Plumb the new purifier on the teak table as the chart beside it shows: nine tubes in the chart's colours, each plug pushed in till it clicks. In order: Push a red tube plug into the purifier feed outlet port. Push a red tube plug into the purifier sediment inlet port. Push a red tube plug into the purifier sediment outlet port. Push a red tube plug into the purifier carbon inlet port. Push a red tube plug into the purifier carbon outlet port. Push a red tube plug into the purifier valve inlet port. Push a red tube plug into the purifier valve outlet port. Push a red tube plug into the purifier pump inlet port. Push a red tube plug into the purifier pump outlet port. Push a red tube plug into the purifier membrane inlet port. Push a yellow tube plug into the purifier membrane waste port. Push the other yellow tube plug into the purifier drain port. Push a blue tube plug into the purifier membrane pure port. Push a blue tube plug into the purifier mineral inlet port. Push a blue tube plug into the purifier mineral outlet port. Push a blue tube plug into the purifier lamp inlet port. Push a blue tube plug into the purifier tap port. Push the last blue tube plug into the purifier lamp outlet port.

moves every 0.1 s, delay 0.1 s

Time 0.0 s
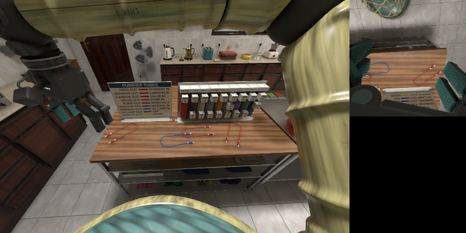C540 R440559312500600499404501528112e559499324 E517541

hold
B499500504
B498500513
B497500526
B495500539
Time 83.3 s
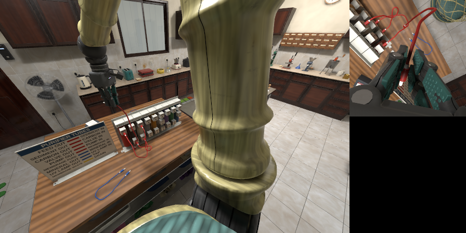C536 R429572380498600499470498405013e507456308 E446536

R548502545501523498500
R548503545501523498500
R548506545501523499500
R546512544500522499500
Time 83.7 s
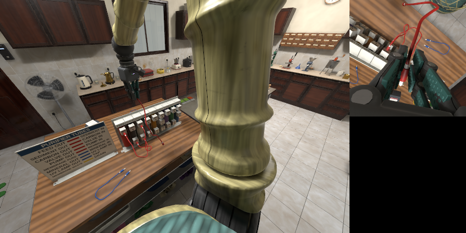C536 R450574400499600500440499420013e510457313 E446536

R536528539500519499500
R525545533501515499500
R511558522501509499500
R500563512501504499500
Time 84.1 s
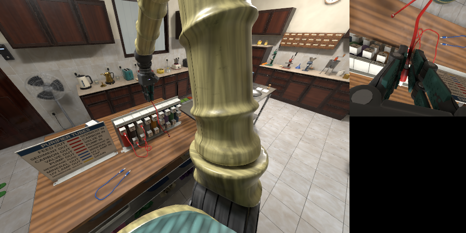C536 R461591414499600499424499436013e505462327 E446536

R495565506
R492565502501501500500
R489565501
R485563499
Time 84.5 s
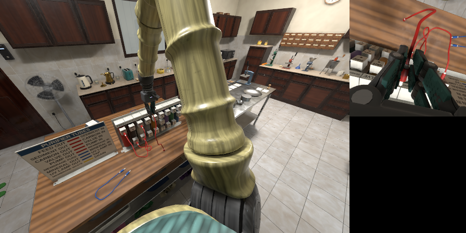C536 R457620416500600499422500437013e494473343 E446536

R476558491
R466550482
R458538474
R455528471
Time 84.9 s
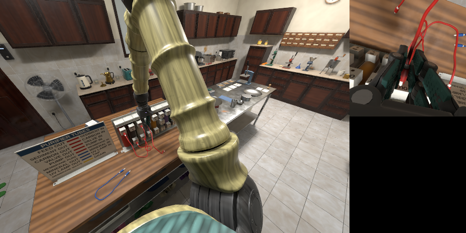C536 R447640410500600499422500437013e483482349 E446536

R462526478
R471527488
R481522500
R489515508
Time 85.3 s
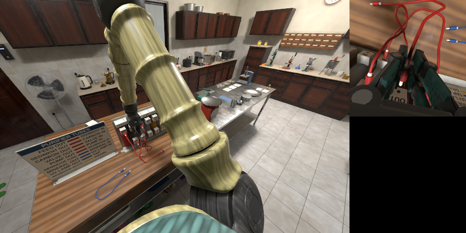C536 R431653403501600500422500437013e466492350 E446536

R495507506
hold
R500498499
hold
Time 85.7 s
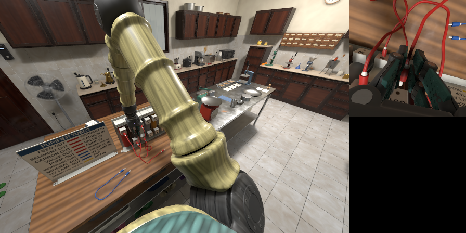C536 R429655405500600500422500437013e465494352 E446536

hold
hold
R500500500
hold
hold
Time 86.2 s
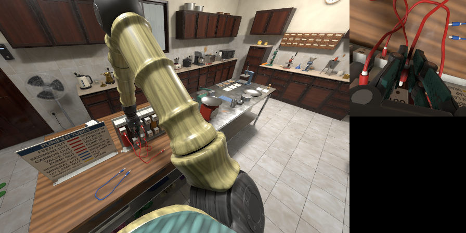C536 R429655405500600500422500437013e465494352 E446536

R497500503
R494501507
R494501507
R495501505
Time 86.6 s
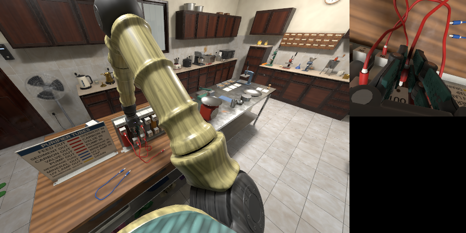C536 R428655407500600500422500437013e464496352 E446536

R496500504
R497499504
R496499505
R495500506
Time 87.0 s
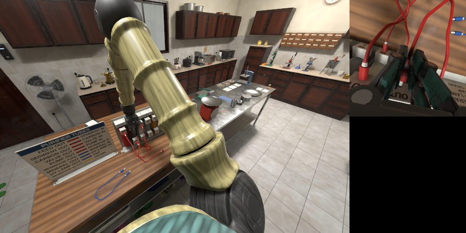C536 R426655409500600500422500437013e464497353 E446536

R492500509
R490500512
R492500509
hold
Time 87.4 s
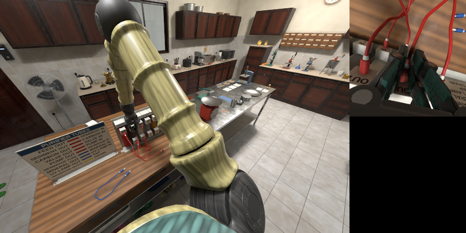C536 R423655412501600499422500437013e462499355 E446536

R497501503
R498501502
hold
R498501501
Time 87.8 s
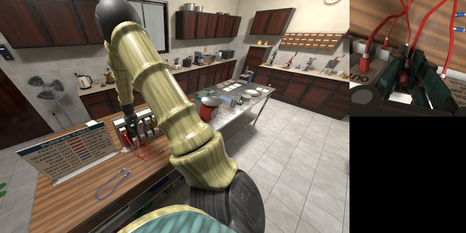C536 R424655412500600499422500437013e463499354 E446536

hold
hold
R499500500500500500500
hold
hold
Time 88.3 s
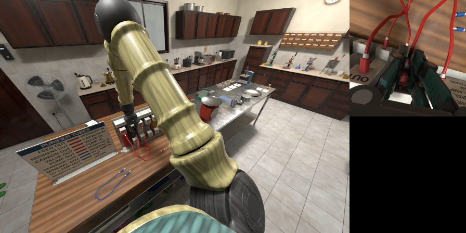C536 R424655411500600499422500437013e463498354 E446536

hold
R500500500
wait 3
R500500499500500500517
hold
hold
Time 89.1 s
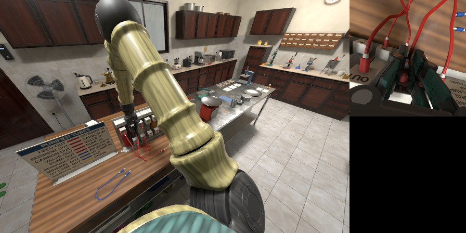C536 R424655411500600499422500437021e463498354 E446536

R500499500
R500497499
R501487498
R505476496
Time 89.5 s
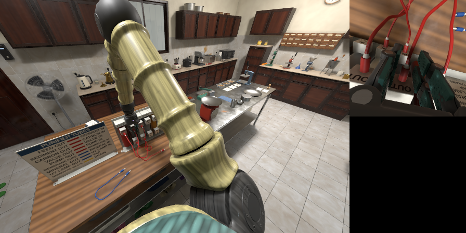C536 R424654411500600499422500437030e464497353 E446536

R515471494500505500500
R527474494500511500500
R541485497500519500500
R552496500499525500500
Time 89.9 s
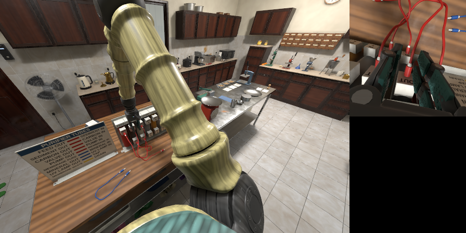C536 R433643410500600500415500447030e471487348 E446536

R558501501499528499500
R560501501500529499500
R558501499500529499500
R553506498500529499500
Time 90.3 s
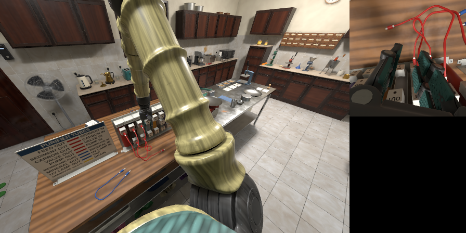C536 R458643410500600499401500488030e479483348 E446536

R540518498500530499500
R525532498500530499500
R509545497500529499500
R499553496500528499500
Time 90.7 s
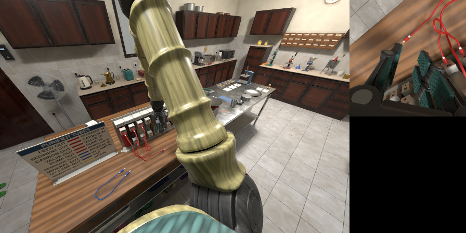C536 R474653410500600499406500533030e477490356 E446536

R496552495501526499500
R495548495501522500500
R496544496501516501500
R497539497501511500500
